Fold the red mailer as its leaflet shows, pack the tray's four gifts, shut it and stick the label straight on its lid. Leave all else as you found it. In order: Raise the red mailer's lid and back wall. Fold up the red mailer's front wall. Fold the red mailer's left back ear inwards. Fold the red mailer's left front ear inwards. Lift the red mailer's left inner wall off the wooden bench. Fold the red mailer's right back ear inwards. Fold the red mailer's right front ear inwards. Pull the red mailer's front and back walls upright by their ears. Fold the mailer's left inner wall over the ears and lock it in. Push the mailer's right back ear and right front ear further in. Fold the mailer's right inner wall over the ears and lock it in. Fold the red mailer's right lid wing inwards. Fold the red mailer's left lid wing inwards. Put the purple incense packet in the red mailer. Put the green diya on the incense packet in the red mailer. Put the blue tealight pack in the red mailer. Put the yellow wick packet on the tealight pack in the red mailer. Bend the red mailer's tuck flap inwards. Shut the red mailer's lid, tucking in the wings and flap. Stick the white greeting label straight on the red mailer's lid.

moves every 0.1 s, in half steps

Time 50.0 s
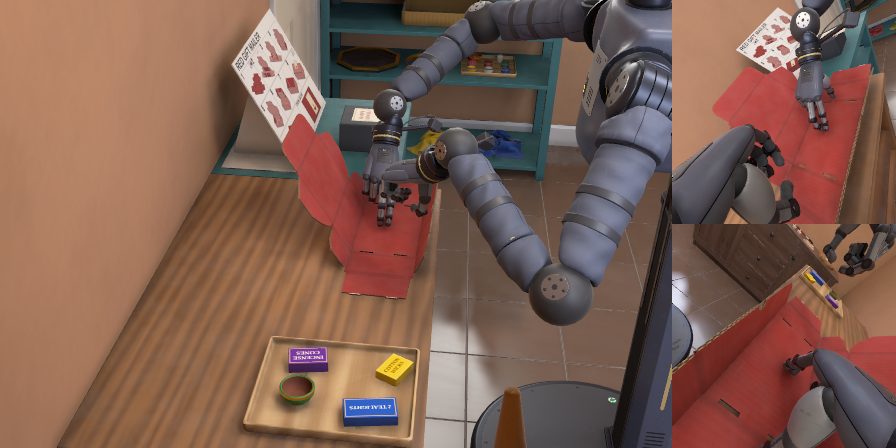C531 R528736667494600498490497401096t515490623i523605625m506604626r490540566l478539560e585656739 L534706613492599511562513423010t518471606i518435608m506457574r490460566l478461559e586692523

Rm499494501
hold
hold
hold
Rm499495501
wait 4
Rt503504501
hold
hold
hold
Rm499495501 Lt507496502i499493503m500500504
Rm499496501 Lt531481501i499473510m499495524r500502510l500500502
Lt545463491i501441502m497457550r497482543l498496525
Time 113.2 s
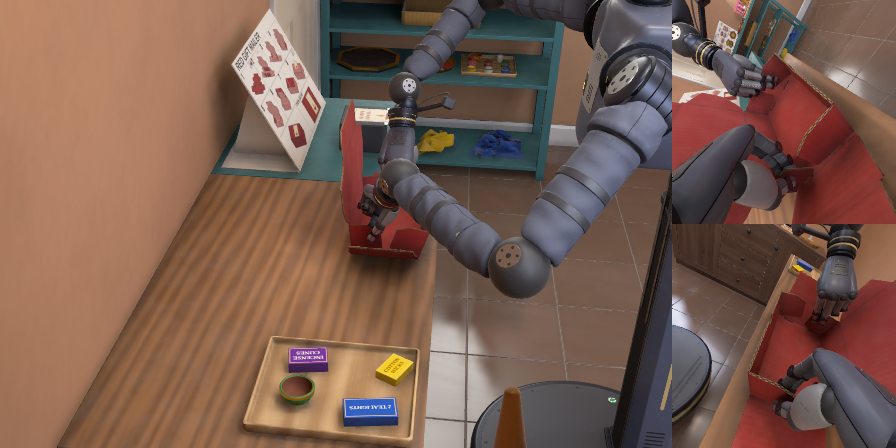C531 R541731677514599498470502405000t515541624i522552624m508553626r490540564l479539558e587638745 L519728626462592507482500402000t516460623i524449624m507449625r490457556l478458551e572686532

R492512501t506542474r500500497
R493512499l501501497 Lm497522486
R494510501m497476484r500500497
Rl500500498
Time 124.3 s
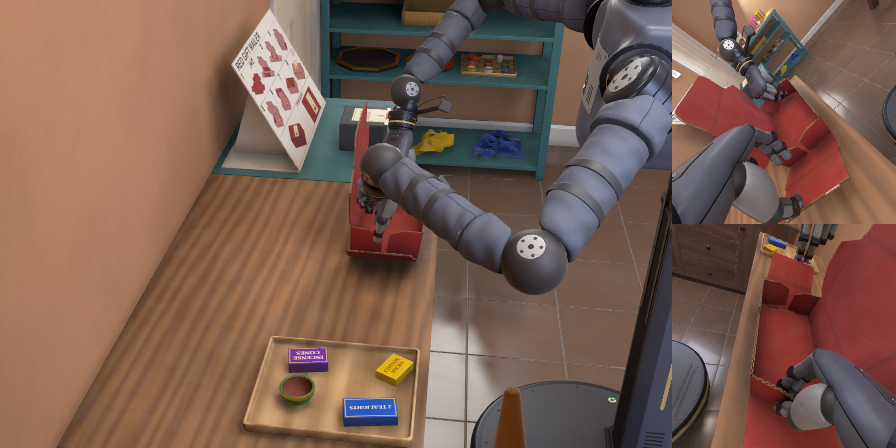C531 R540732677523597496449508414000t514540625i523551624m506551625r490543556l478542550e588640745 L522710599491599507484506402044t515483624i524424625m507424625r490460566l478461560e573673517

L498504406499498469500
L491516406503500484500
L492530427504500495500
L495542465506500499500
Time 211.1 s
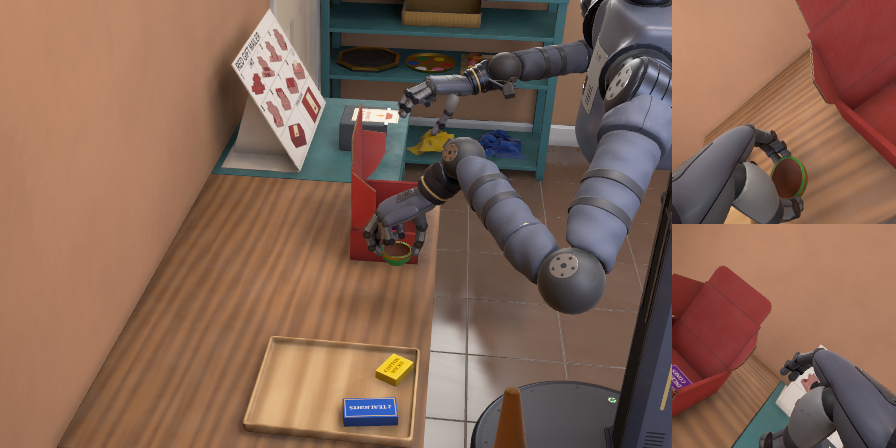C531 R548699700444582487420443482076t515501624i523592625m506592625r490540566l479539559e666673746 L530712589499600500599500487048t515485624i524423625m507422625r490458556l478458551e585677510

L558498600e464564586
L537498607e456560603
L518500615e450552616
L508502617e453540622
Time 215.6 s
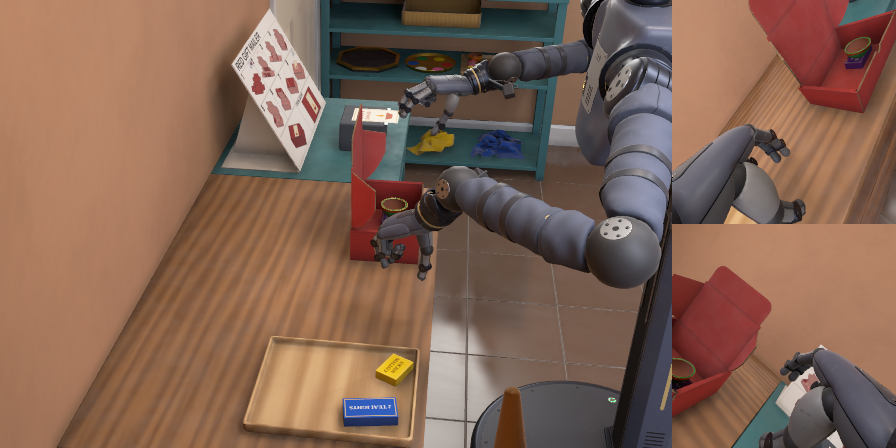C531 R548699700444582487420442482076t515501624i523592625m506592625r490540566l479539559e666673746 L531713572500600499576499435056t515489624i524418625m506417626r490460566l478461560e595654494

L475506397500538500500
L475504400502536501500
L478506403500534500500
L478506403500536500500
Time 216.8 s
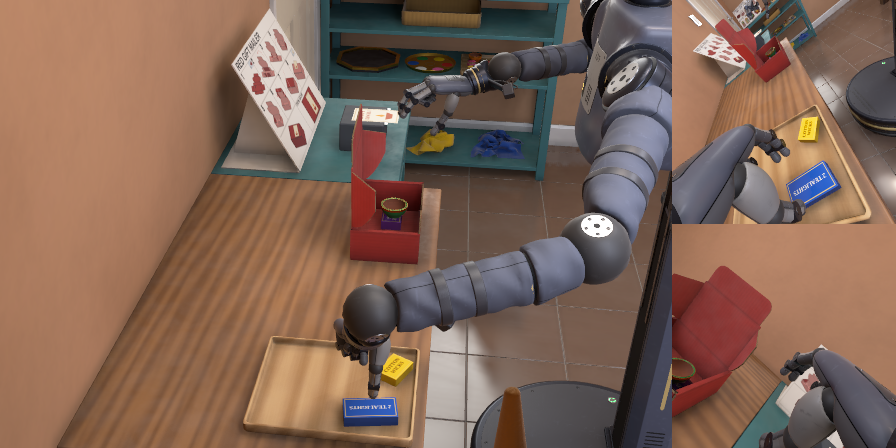C531 R547700700444582487420443482076t515501624i523592625m506592625r490540566l479539559e666673746 L515717506499600502504502400056t515489624i524418625m506417626r490460566l478461560e587655498

hold
hold
L500546503
L499586502497500497500e482530522
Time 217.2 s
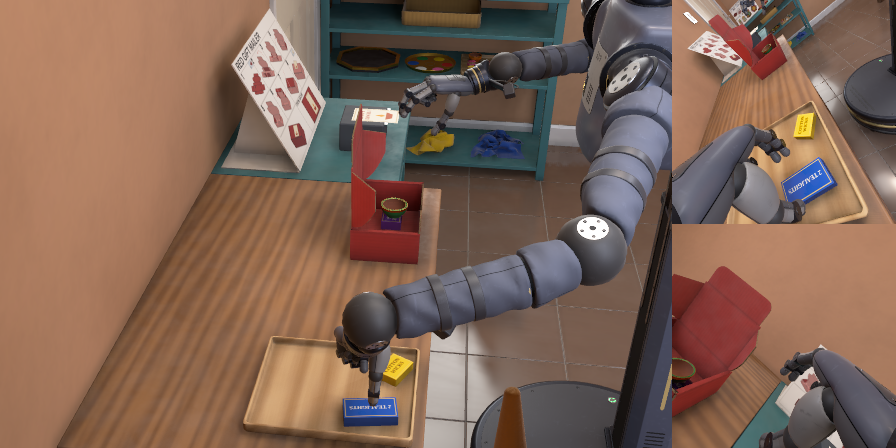C531 R548699700444582487420442482076t515501624i523592625m506592625r490540566l479539559e666673746 L515724507500600500503501400056t515489624i524418625m506417626r490460566l478461560e586657499

L499576502
L497542500
L502530501
L502524501
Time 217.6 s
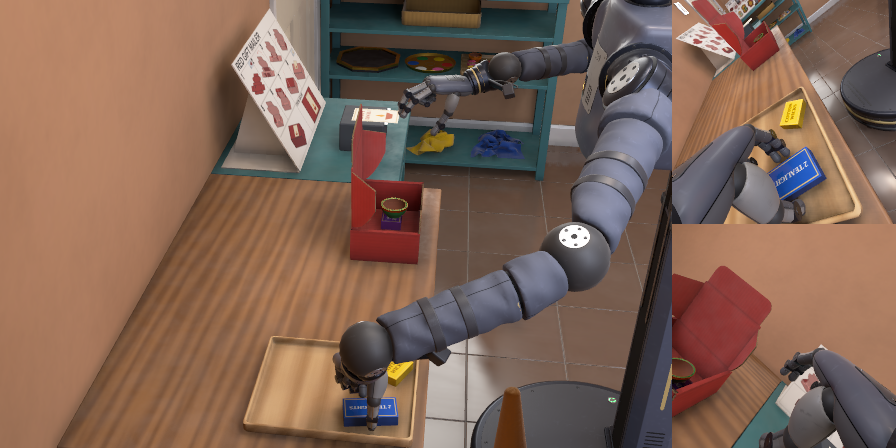C531 R548699700444582487420443482076t515501624i523592625m506592625r490540566l479539559e666673746 L515734507500600500504500400056t515489624i524418625m506417626r490460566l478461560e583662503

L500514500
L500506500
hold
hold
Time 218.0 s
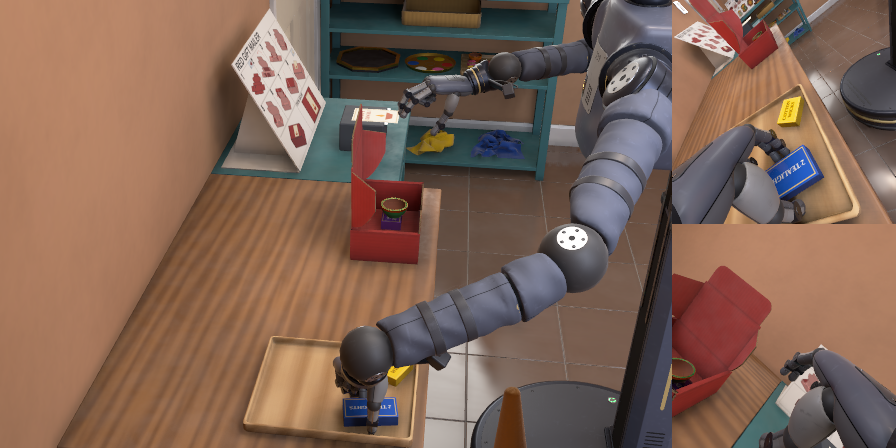C531 R548699700444582487420443482076t515501624i523592625m506592625r490540566l479539559e666673746 L515735507500600500504500400056t515489624i524418625m506417626r490460566l478461560e582663503

Lt500496500i500504500m501505500
Lt500495500i500505500
Li500505500m500506500
Lt500496500i500505500m500506500
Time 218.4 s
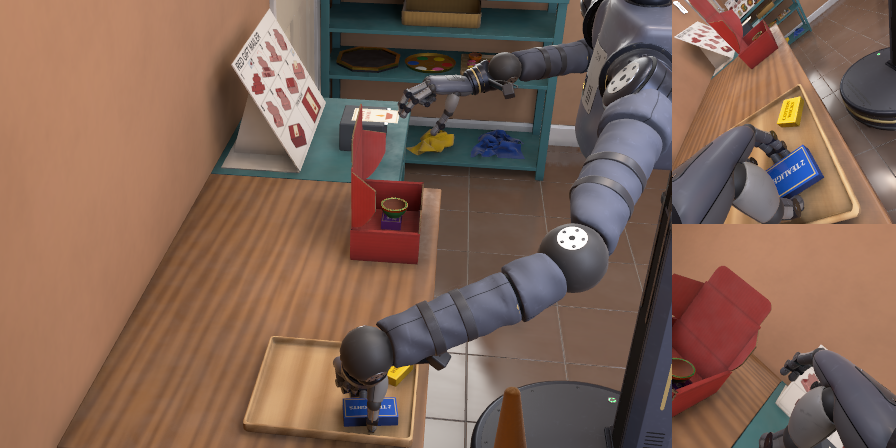C531 R548699700444582487420443482076t515501624i523592625m506592625r490540566l479539559e666673746 L515735507500600499504499400047t515484624i524423625m506423626r490460566l478461560e582663503

Lt500496500i500505500m500506500
Lt500496500i500505500m500506500
Lt500501500i500505500m500501500
Lt500497500i500501500m500502499
Lt500490498i499503499m500504498r500500498l501499498
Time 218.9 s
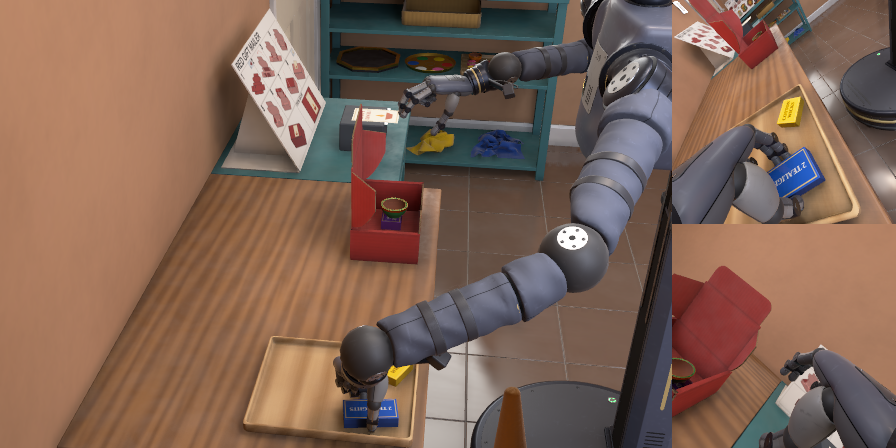C531 R548699700444582487420443482076t515501624i523592625m506592625r490540566l479539559e666673746 L515735507500600499504499400042t515484625i524427626m507427625r490460566l478461560e582663503

Lt501484497i499504499m500507498r500500497
Lt501485497i499506499l501500497
Lt501485498i499508499m499508498r500500497l500500498
Lm499509498r500500497l500500498
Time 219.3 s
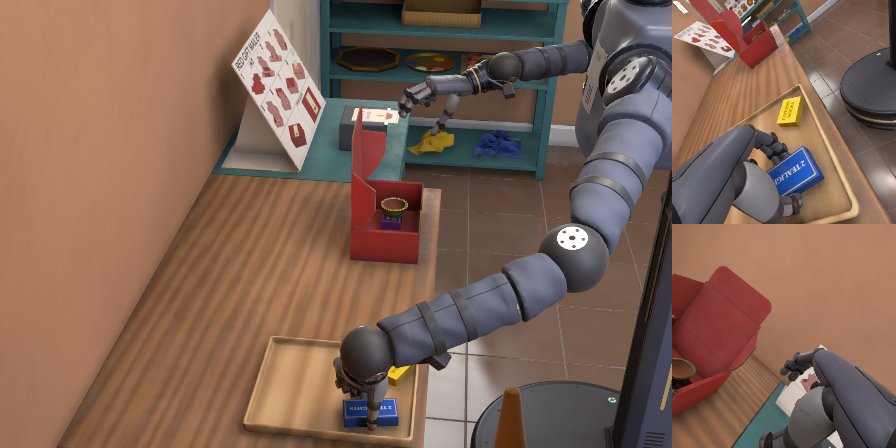C531 R548699700444582487420443482076t515501624i523592625m506592625r490540566l479539559e666673746 L515735507500600499504499400039t515481624i524427625m506427625r490460562l479461556e582663503

Lr500500497l500500498
Lm500508498r500500497l501499498
hold
L500498500r500499497l500499498
L500488500
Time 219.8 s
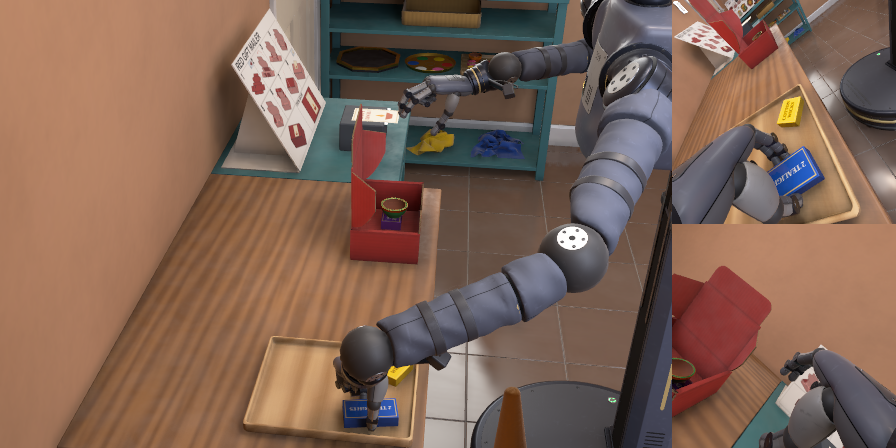C531 R548699700444582487420443482076t515501624i523592625m506592625r490540566l479539559e666673746 L515735507500600499504499400039t515482625i523428626m506428625r490460559l479459554e582663503

L500474500
L500452500t500485497r499499499l500499498
L500438500
L500456500
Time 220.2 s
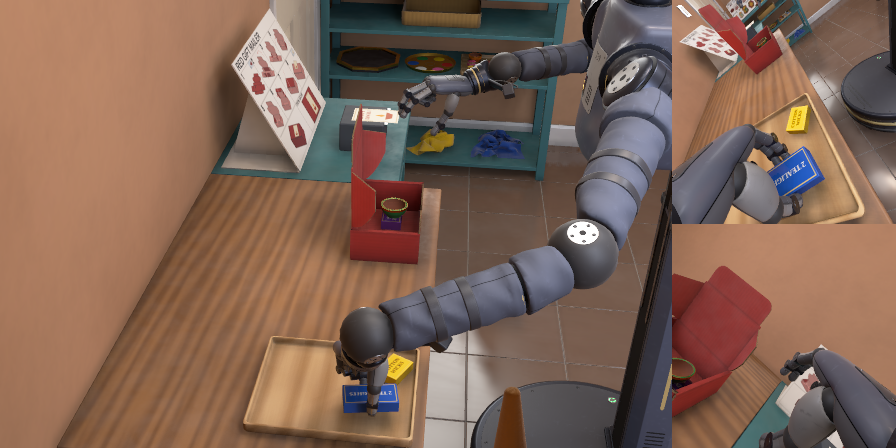C531 R548699700444582487420443482076t515501624i523592625m506592625r490540566l479539559e666673746 L515726507500600499503499400039t515482624i523428626m506428625r490458557l478458551e585659500

Lr500499499
hold
hold
hold
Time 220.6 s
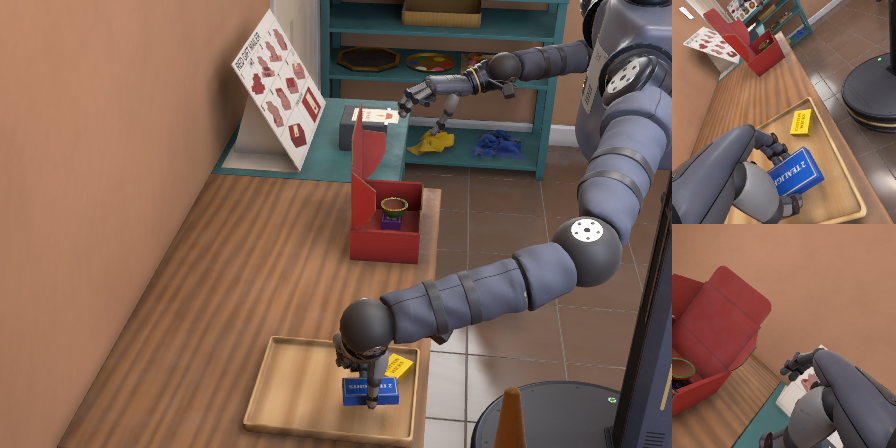C531 R547699700444582487420443482076t515501624i523592625m506592625r490540566l479539559e666673746 L515724507500600499504499400039t515482624i523428626m506428625r490458556l478458551e585658500

L505466519500492500500
L510440544499482502500
L518454576499470502500
L526480605500460500500e555448467
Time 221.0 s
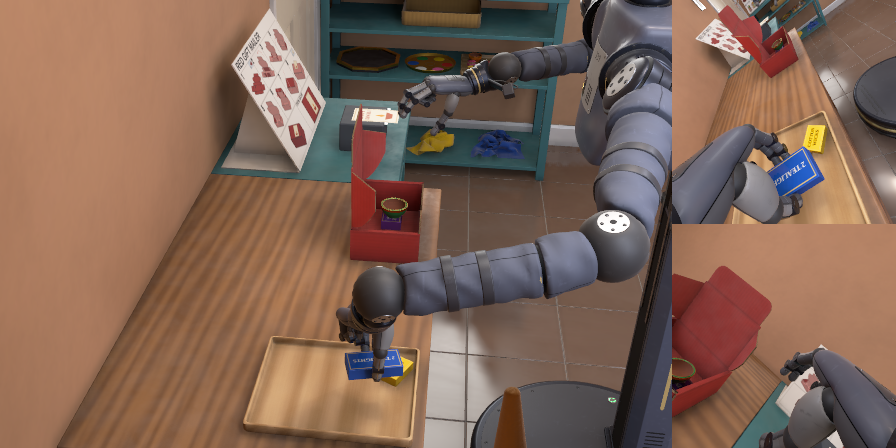C531 R548699700444582487420443482076t515501624i523592625m506592625r490540566l479539559e666673746 L517716516500600498517498401039t515482624i523428626m506428625r490458556l478458551e594651494

L528492618501456498500e544444474
L528496618503454500500
L526496614502454501500
L526496611500456500500
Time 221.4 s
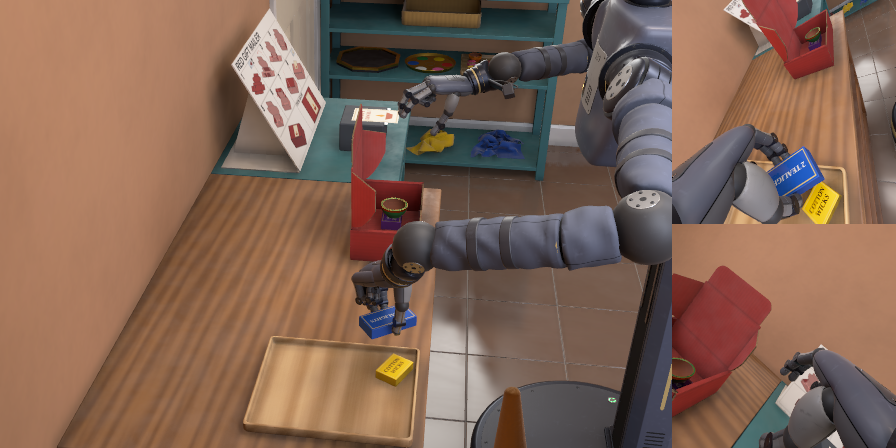C531 R547699700444582487420443482076t515501624i523592625m506592625r490540566l479539559e666673746 L523714541501600498549498413039t515482624i523428626m506428625r490458556l478458551e601642490

L524494607502458501500
L524494601502460501500
L524496601503460500500
L524496607503458500500e469570526
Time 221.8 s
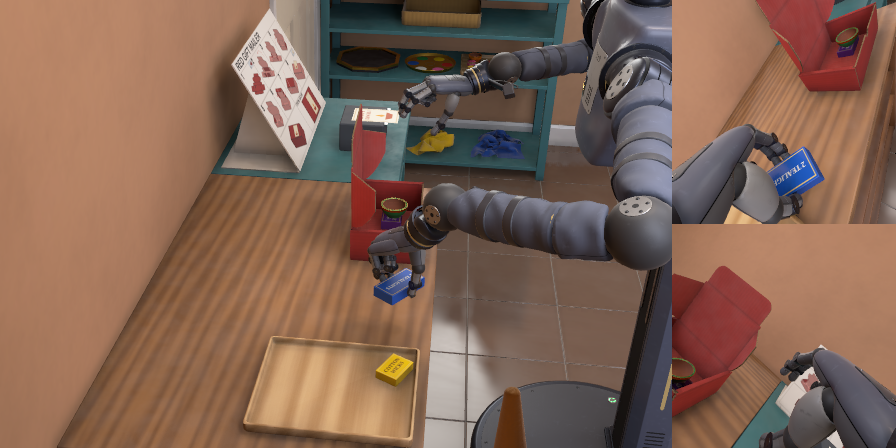C531 R548699700444582487420443482076t515501624i523592625m506592625r490540566l479539559e666673746 L529713565501600499573498431039t515482624i523428626m506428625r490458556l478458551e598646491

L523494611500456500500e459600541
L524494614499454502500
L522494616500454503500
L522494616502454501500
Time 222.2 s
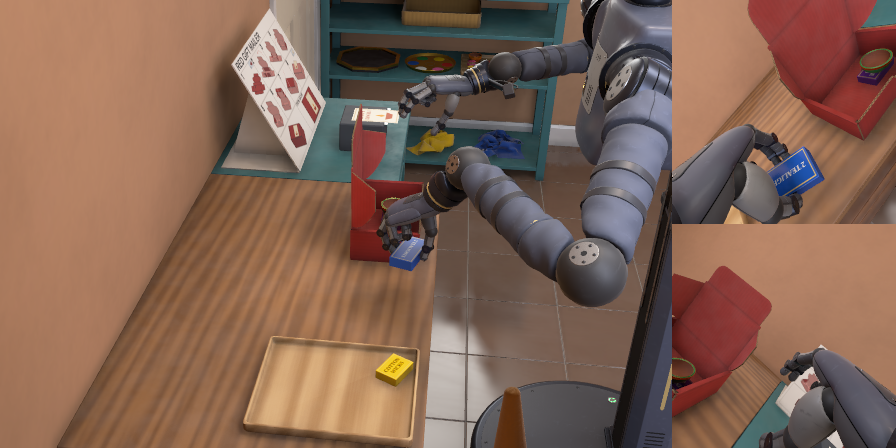C531 R548699700444582487420443482076t515501624i523592625m506592625r490540566l479539559e666673746 L535712590501600500591499459039t515482624i523428626m506428625r490458556l478458551e587671505

L518494618500460500500
L511496620498472499500e432582645
L506500620498480499500e441556643
L503502618499484502500e454540640
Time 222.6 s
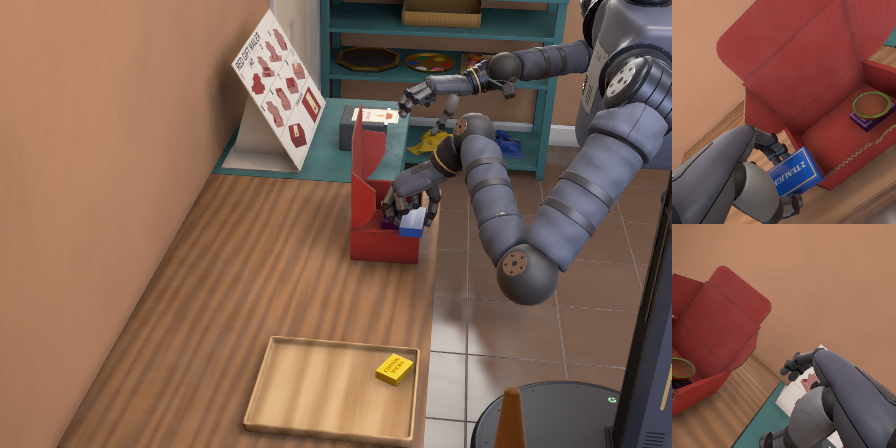C531 R548699700444582487420443482076t515501624i523592625m506592625r490540566l479539559e666673746 L538712616501600500598499482039t515482624i523428626m506428625r490458556l478458551e574690536

L489510606499488502500e466524622
L457532579500494500500e478510582
L441558550e495508542
L459590526e522522518
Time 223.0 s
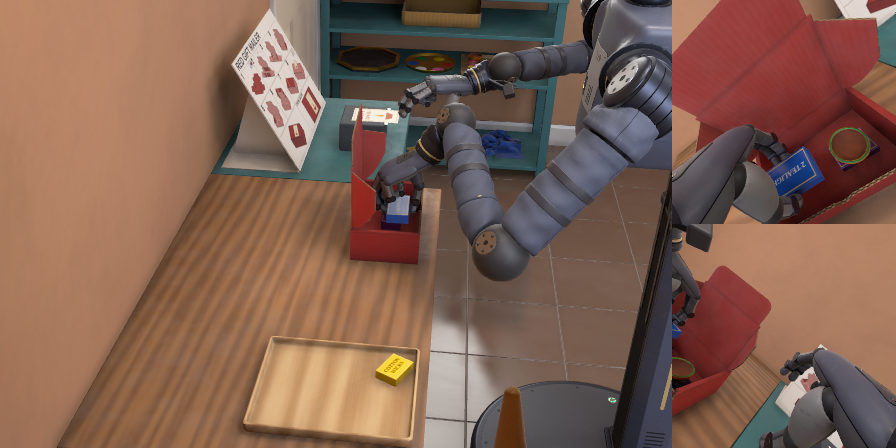C531 R548700700444582487420443482076t515501624i523592625m506592625r490540566l479539559e666673746 L530719635501600499599499488039t515482624i523428626m506428625r490458556l478458551e569694555

L484598510
L497566500
L501532498
L500520497
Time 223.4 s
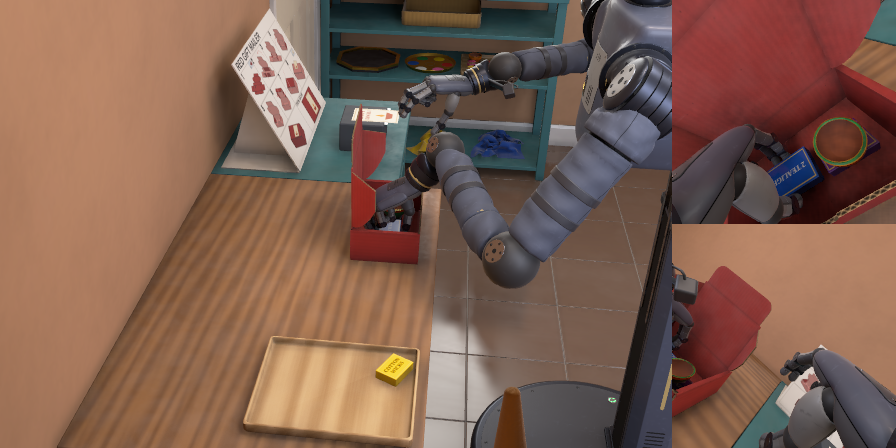C531 R548699700444582487420442482076t515501624i523592625m506592625r490540566l479539559e666673746 L528733636501600500599499488039t515482624i523428626m506428625r490458556l478458551e574698556

L500516497
hold
hold
L500500500
hold
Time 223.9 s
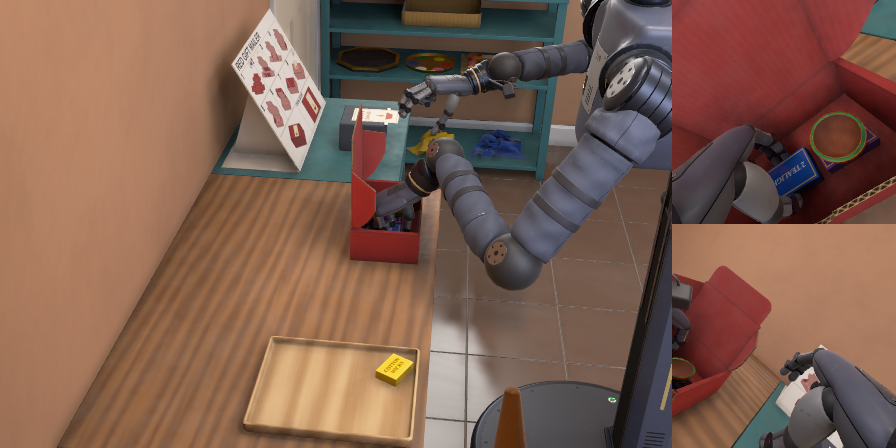C531 R548699700444582487420443482076t515501624i523592625m506592625r490540566l479539559e666673746 L528735636501600500599499488039t515482624i523428626m506428625r490458556l478458551e575698555

Lt501491499i500504499m500504499
Lt500498500i500501500m500501500
Lt500501500i500499500m500499500
Lt500502500i500497500m500498500
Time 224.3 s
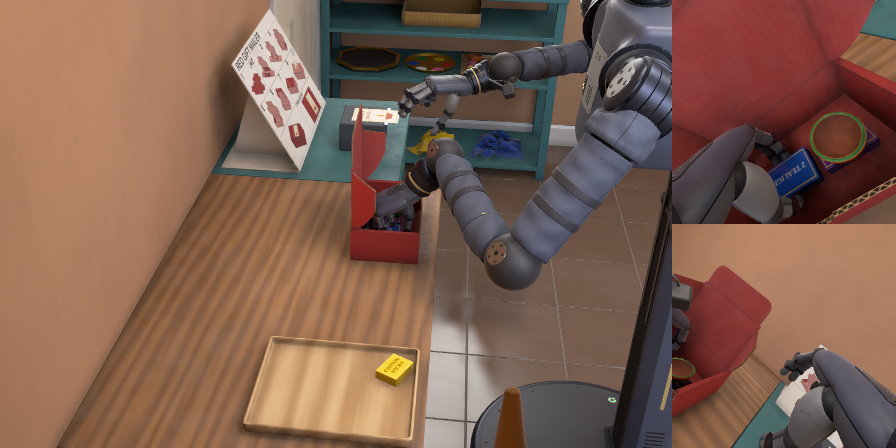C531 R548699700444582487420443482076t515501624i523592625m506592625r490540566l479539559e666673746 L528735636501600500599499488042t515484625i524427626m506427626r490458556l478458551e575698555

Lt500503500i500496500m500496500
Lt500503500
Lt500501500i500497500m500497500r500501501l500501501
Lt500499500r500503503
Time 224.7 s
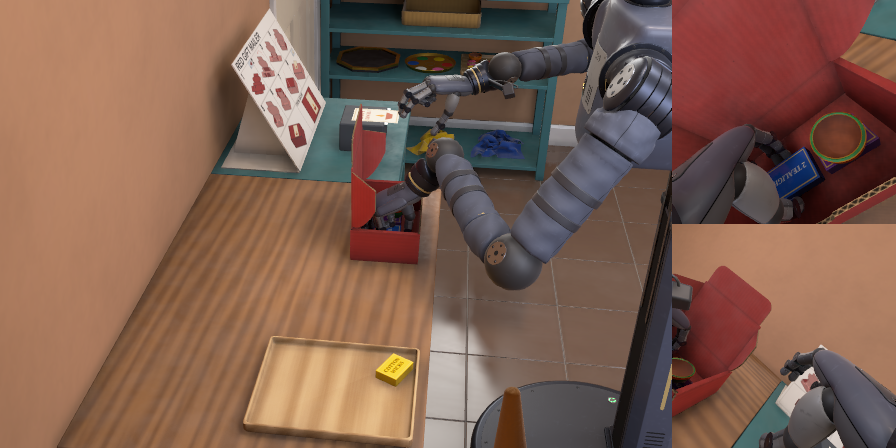C531 R548699700444582487420443482076t515501624i523592625m506592625r490540566l479539559e666673746 L528735636501600500599499488048t515486625i524422626m506423626r490458557l478459551e575698555

Li500499500r500501506l501502505
L500498500r500501505l500501504
L501480498l500501503
L503434497r500500502l501501503
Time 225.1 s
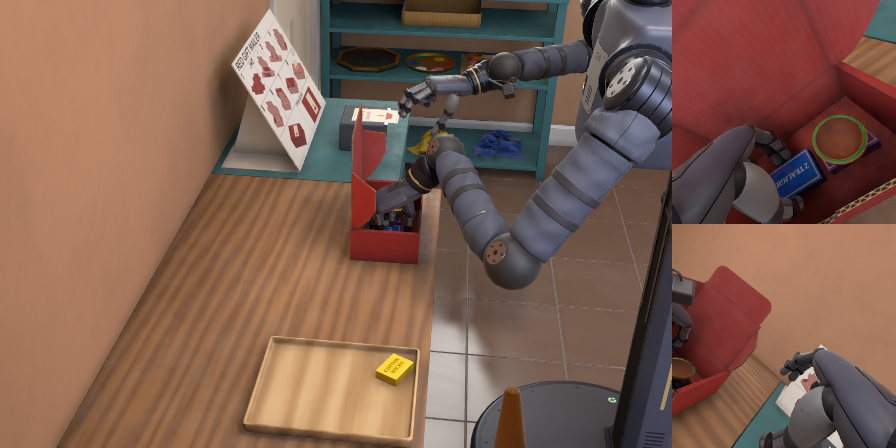C531 R548699700444582487420443482076t515501624i523592625m506592625r490540566l479539559e666673746 L528732636501600500599499488048t515485625i524422626m506422626r490460562l478461556e574698555

L513402490r500500502l501501503e474480500
L536406475r500500502e482482488
L549428452r500500502l500500502
L543456427498502499500r500500502
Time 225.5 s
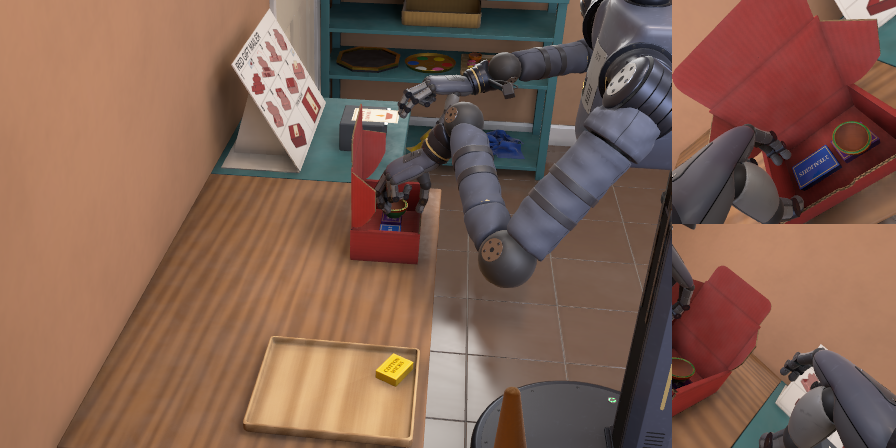C531 R548700700444582487420442482076t515501624i523592625m506592625r490540566l479539559e666673746 L536713628500600500599500487048t515485625i524422626m506422626r490460565l479461559e571695552

L525480405498506499500
L509494389500508497500
L498500385500510500500e544456371
L493504384500512500500e551438369
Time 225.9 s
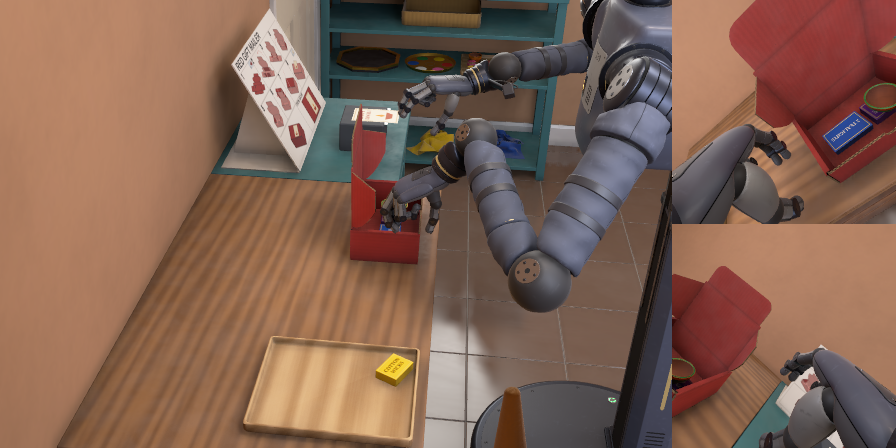C531 R547699700444582487420442482076t515501624i523592625m506592625r490540566l479539559e666673746 L537712604500600500598500481048t515485625i524422626m506422626r490460566l479461559e579689528

L488506385500514500500e559422373
L484508387500518500500
L480508384500520500500
L479508383500520500500
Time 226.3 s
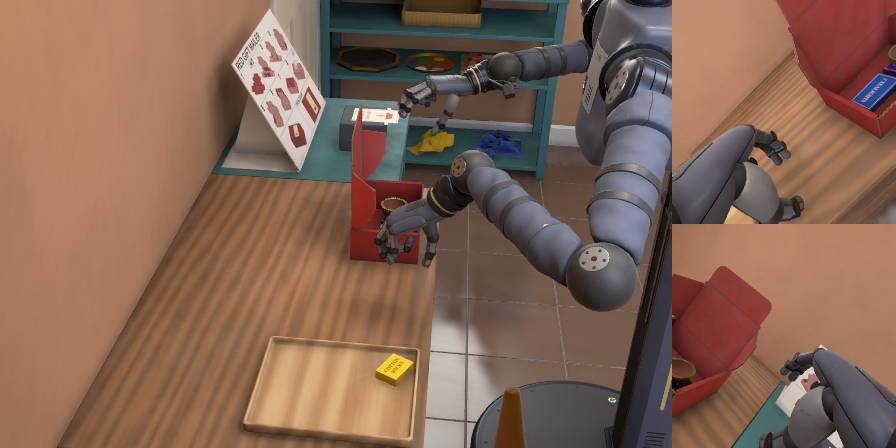C531 R548699700444582487420442482076t515501624i523592625m506592625r490540566l479539559e666673746 L533714578501600500594499467048t515485625i524422626m506422626r490460566l479461559e593669501

L479510386500520500500
L481510387500520500500
L481510387500520500500
L479510386500520500500
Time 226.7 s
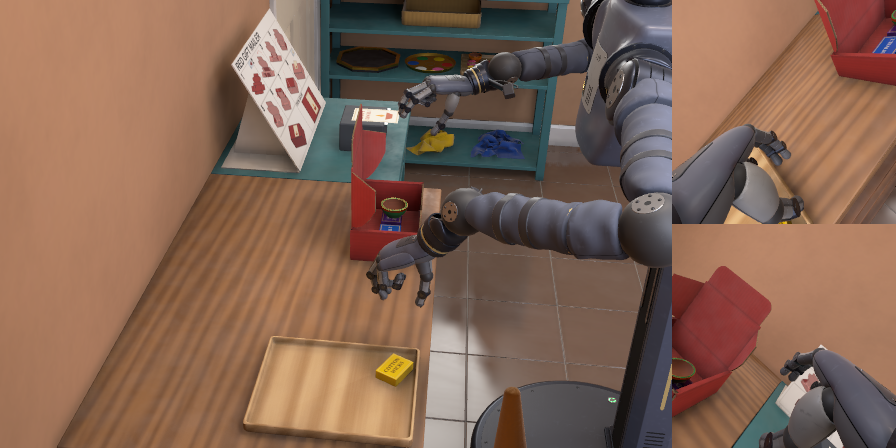C531 R548699700444582487420442482076t515501624i523592625m506592625r490540566l479539559e666673746 L529716553501600499588499453048t515485625i524422626m506422626r490460566l479461559e603643489

L479508388500518500500
L480508394500518500500
L483508407500516500500
L488504444502510501500
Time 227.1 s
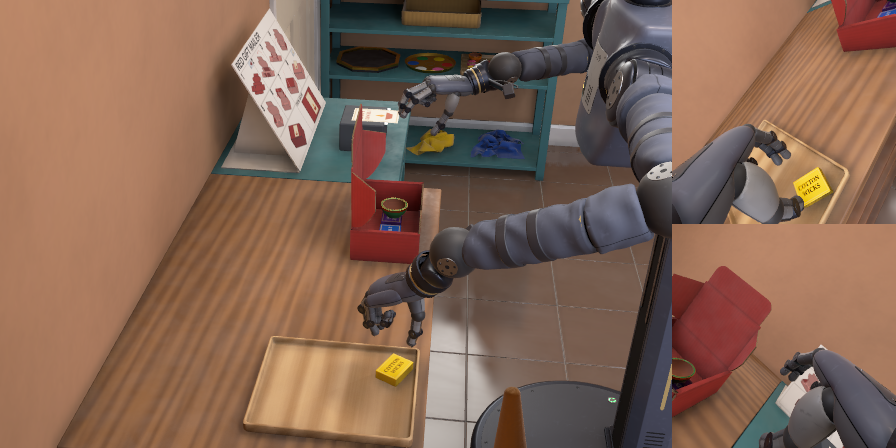C531 R548699700444582487420443482076t515501624i523592625m506592625r490540566l479539559e666673746 L524717531501600499582499443048t515485625i524422626m506422626r490460566l479461559e606631488

L498500483
hold
hold
hold
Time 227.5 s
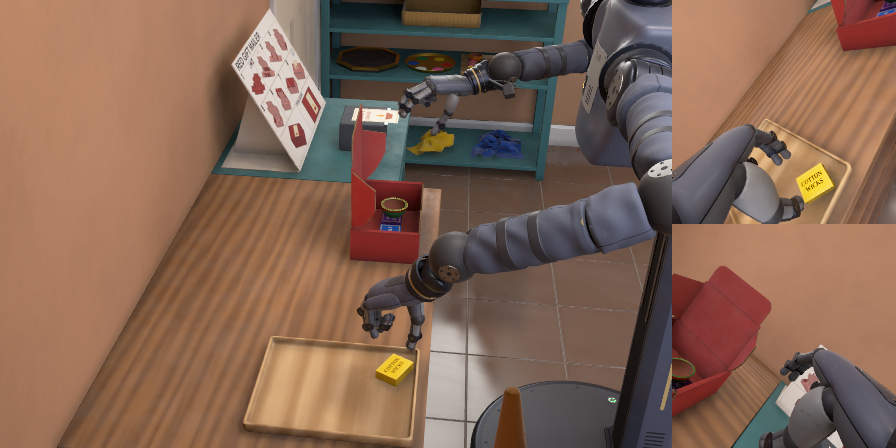C531 R548699700444582487420443482076t515501624i523592625m506592625r490540566l479539559e666673746 L525717531500600500582499442048t515485625i524422626m506422626r490460566l479461559e606630488

hold
L500546500t500499500i500501500
L500584500500498500500
L502574501
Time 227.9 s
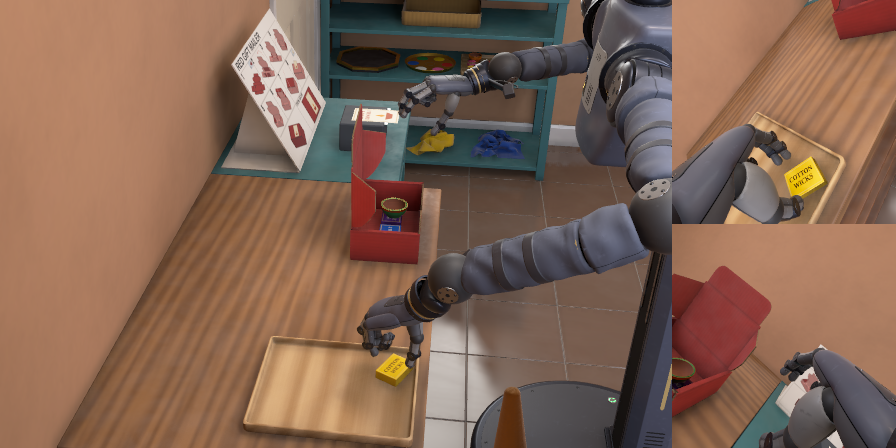C531 R548699700444582487420443482076t515501624i523592625m506592625r490540566l479539559e666673746 L525729531501600500582499443047t515484625i524423626m506422626r490460566l479461559e605637488

L500544500
L500530500
L502526501
L502516501
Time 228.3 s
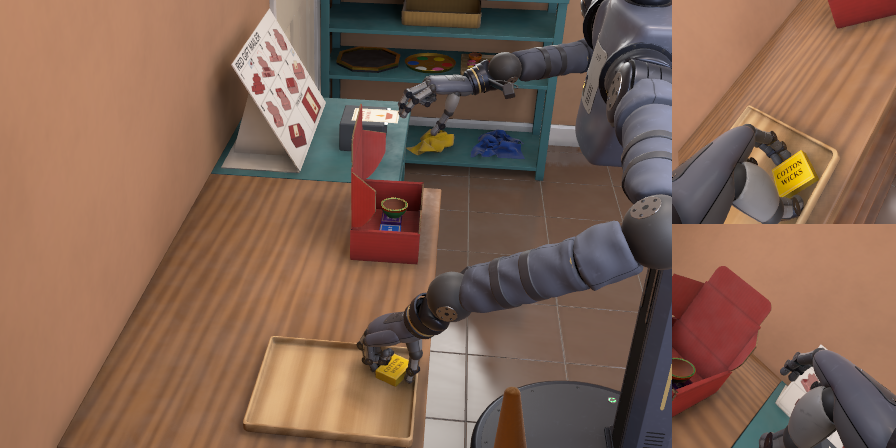C531 R548699700444582487420443482076t515501624i523592625m506592625r490540566l479539559e666673746 L525735531501600500582499443047t515484625i524423626m506422626r490460566l479461559e604644489

hold
hold
Lt500495500i500505500m500506500
hold
Lt500495500i500506500
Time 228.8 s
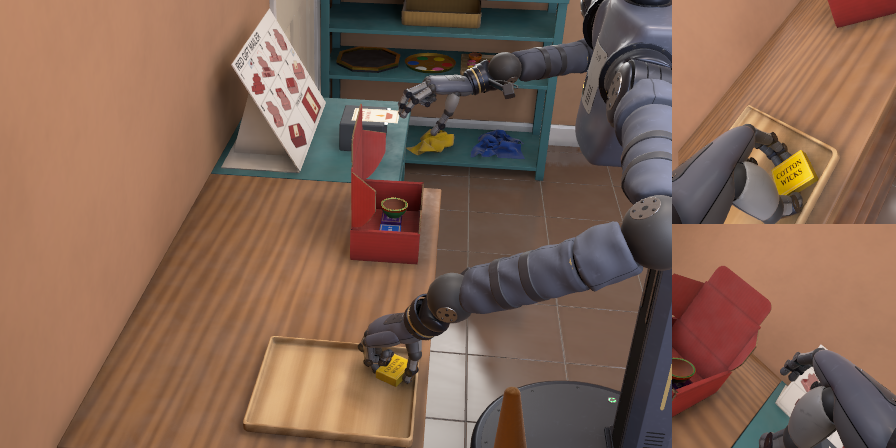C531 R548699700444582487420443482076t515501624i523592625m506592625r490540566l479539559e666673746 L525735531500600500582500443039t515480625i524427626m507427626r490460566l479461559e604644489

Lt500495500i500506500m500506500
Lt500499500i500501500m500501500
Lt500494499i500503499m500503499
Lt501487497i499505498m500505498r500500497l501499498
Lt501484496i499507498m499507497
Lr500500497l501500497
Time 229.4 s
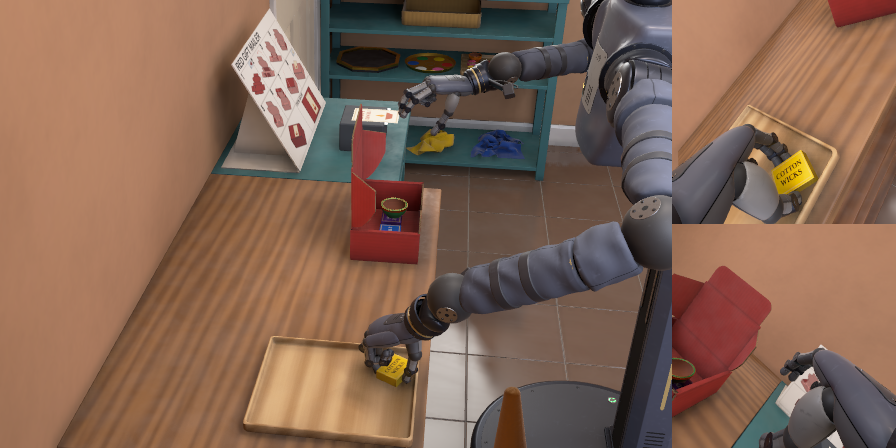C531 R548699700444582487420443482076t515501624i523592625m506592625r490540566l479539559e666673746 L525735531501600500582499443035t515479624i524429625m507428625r490460564l479460558e604644489

Lt501485497i499508499m499507498r500500497l500500498
Lr500500497l500500498
Lr500500497l500500498
L498494499
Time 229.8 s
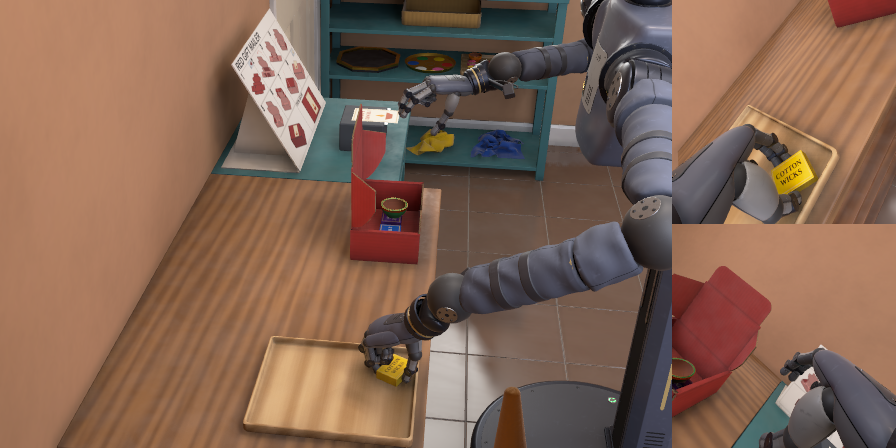C531 R548699700444582487420443482076t515501624i523592625m506592625r490540566l479539559e666673746 L525735531500600500582499443035t515479624i523429625m506429625r490460560l479461555e604644489

L500484500m500507498r500499497l500499498
L500464500
L500442500l500499498
L500446500
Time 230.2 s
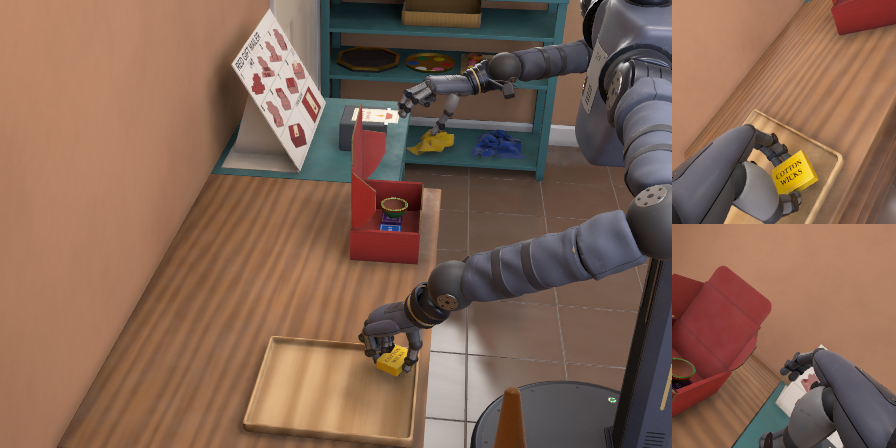C531 R548699700444582487420443482076t515501624i523592625m506592625r490540566l479539559e666673746 L525728531500600500582499443035t515479624i523429626m506429625r490459558l479459553e605638488

L500472500r499499499l500499498
hold
hold
Lr500499499
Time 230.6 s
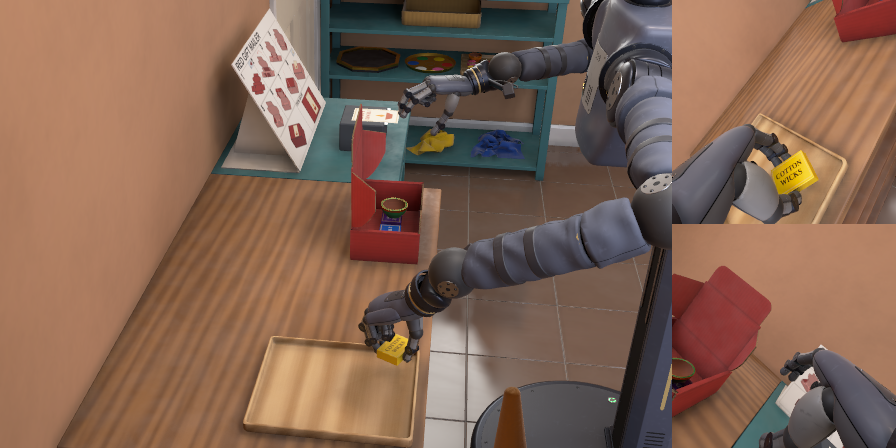C531 R548699700444582487420443482076t515501624i523592625m506592625r490540566l479539559e666673746 L525724531501600500582499443035t515479624i523429626m506429625r490458557l478459551e605635488

hold
L502494504
L505468519500496500500
L507444539500492500500
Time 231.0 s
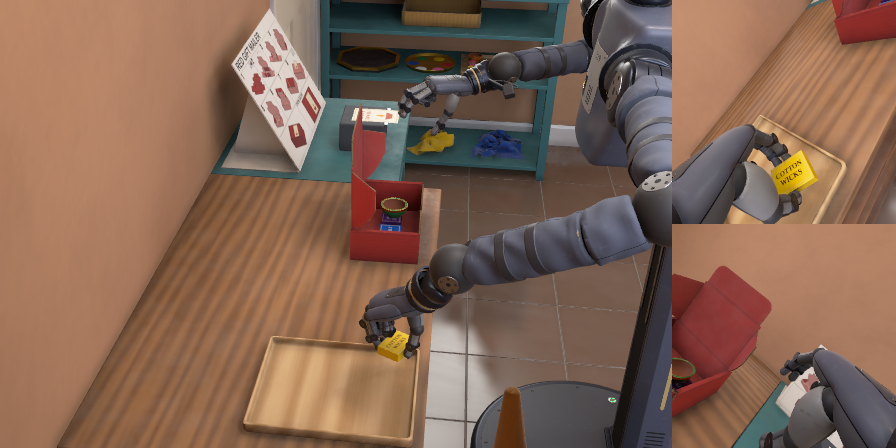C531 R548699700444582487420443482076t515501624i523592625m506592625r490540566l479539559e666673746 L525721532501600500583499444035t515479624i523429626m506429625r490458556l478458551e606633488

L512456568498488499500
L516480592500484497500
L518492605501482498500
L518492612502480501500
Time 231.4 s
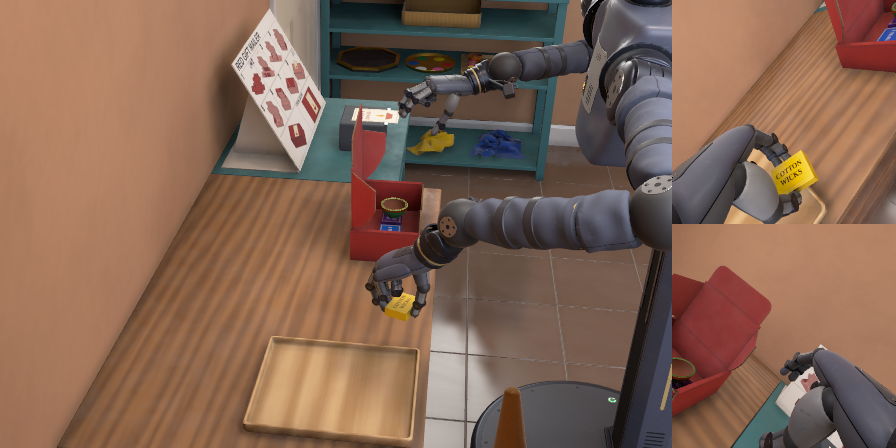C531 R548699700444582487420443482076t515501624i523592625m506592625r490540566l479539559e666673746 L529715551502600499588498453035t515479624i523429626m506429625r490458556l478458551e604638489

L518492615500478503500
L518492615500478500500e453616542
L518490615500478500500
L520492616500478500500
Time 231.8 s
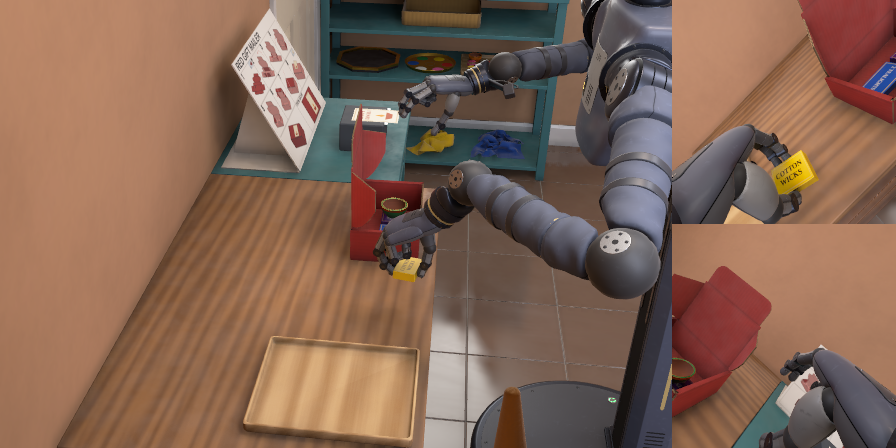C531 R548699700444582487420443482076t515501624i523592625m506592625r490540566l479539559e666673746 L533713576501600500595499468035t515479624i523429626m506429625r490458556l478458551e595663497

L521494614500478500500
L521492614498480499500
L518494615498484499500
L511498617498490499500
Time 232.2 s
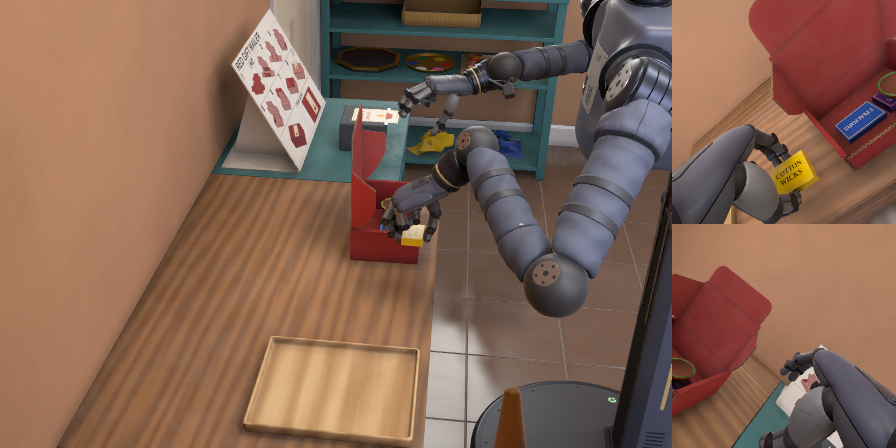C531 R548699700444582487420443482076t515501624i523592625m506592625r490540566l479539559e666673746 L537712602501600500599499483035t515479624i523429626m506429625r490458556l478458551e581687522

L506502617500494500500e448546628
L504502616500494500500e454530624
L482508601
L450520581500498500500
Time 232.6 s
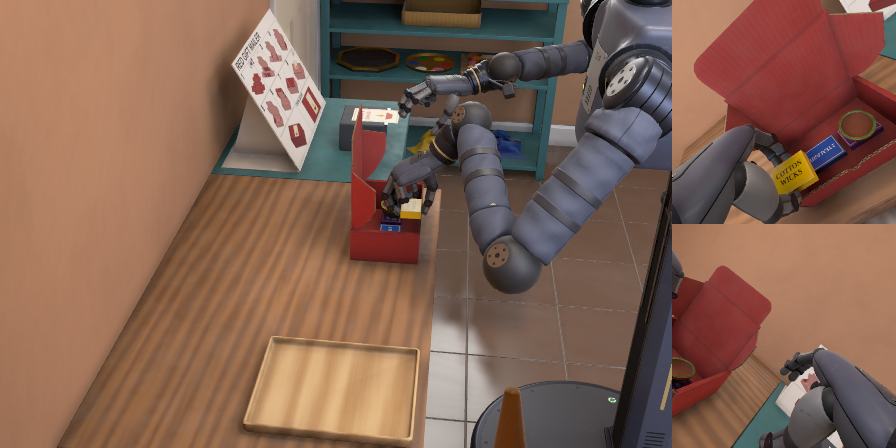C531 R548699700444582487420443482076t515501624i523592625m506592625r490540566l479539559e666673746 L537712627501600500599499488035t515479624i523429626m506429625r490458556l478458551e571694549

L447552553
L467586528t500485497r500499500
L487580510
L497546500
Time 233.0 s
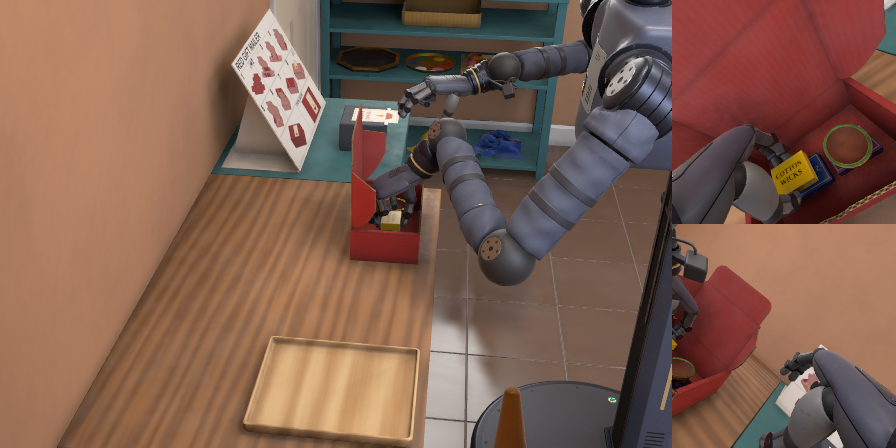C531 R547699700444582487420443482076t515501624i523592625m506592625r490540566l479539559e666673746 L529726635501600499599499488035t514478624i523429626m506429625r490457556l478458551e573697556

L501524498
L500520497e503500493
L500514497
hold
